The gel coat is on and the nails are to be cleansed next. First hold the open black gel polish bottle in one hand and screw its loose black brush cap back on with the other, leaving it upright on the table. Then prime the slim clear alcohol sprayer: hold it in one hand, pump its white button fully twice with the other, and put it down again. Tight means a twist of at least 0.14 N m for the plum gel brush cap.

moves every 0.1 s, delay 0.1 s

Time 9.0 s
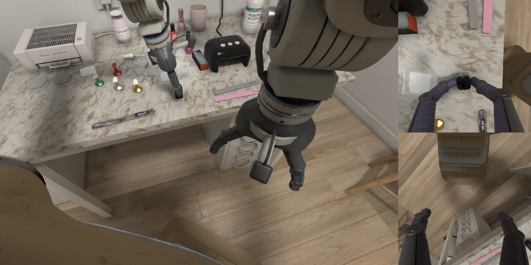C555 R527577280500600499412500547126t500426646i500574647e573501254 L487596353519598506532500405021t500518646i500480646e432502319

Lt500475487i500537480
Lt500476488
hold
hold
R496500505503495503500t500512500i500488500e504498498 L500491498
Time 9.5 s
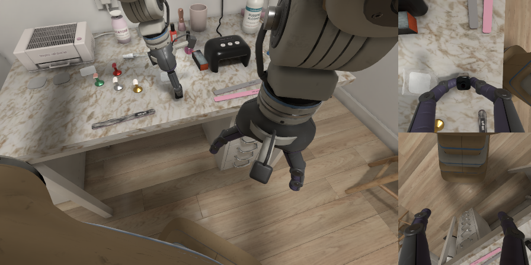C555 R527577280500600499412500547126t500426646i500574647e573501254 L487596353519598506532500405019t500517645i500480646e432502319

R492501511507489507500e510498497 L500482498
R489501516510484509500t500511499i500489499e516506501 L500475497
R487501520513481511500t500507499i500490499e518511503 L500472495
R485502522514480511500t500506500i500489500 L499478493500497500500
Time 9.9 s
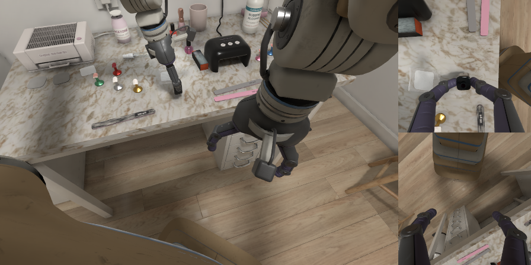C555 R523578286489599509405487529106t500438646i500561647e578502253 L487588352519598507532500405019t500517645i500480646e431497316

R485502522515480510500t500506500i500488500 L498487491500494500500e494499498
R485502522517481510500t500506500i500488500 L499492490500492500500e494504502
R484503522518481509500t500507500i500488500 L499496490500491501500e497503502
R485503522519482508500t500507500i500488500 L499498490500490501500e500501501
